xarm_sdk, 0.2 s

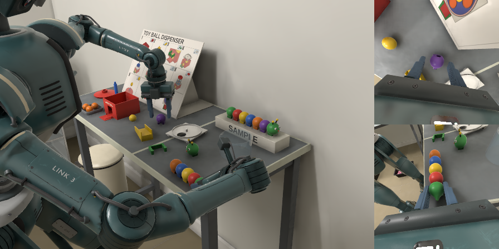R 438 -4 23, -50 67 -54, 80 60 1, 33. L 316 430 38, 1 0 -100, 97 -22 1, 56. Base. Camera 406 -790 574, 0 90 -43, 100 -3 -5
right.set_servo_cartesian([438.3, -3.5, 23.1, 179.4, -57.4, 127.5])
right.set_gripper_position(254)
left.set_servo_cartesian([316.5, 429.7, 38.4, 179.5, -0.2, 77.1])
left.set_gripper_position(430)
base.move(0.0, 0.0, 0.0)

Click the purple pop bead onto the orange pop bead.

right.set_servo_cartesian([438.5, -3.7, 22.1, 179.3, -57.2, 127.6])
right.set_gripper_position(0)
left.set_servo_cartesian([317.0, 428.7, 22.9, 179.5, -0.2, 77.1])
base.move(-0.1, -0.1, 0.0)
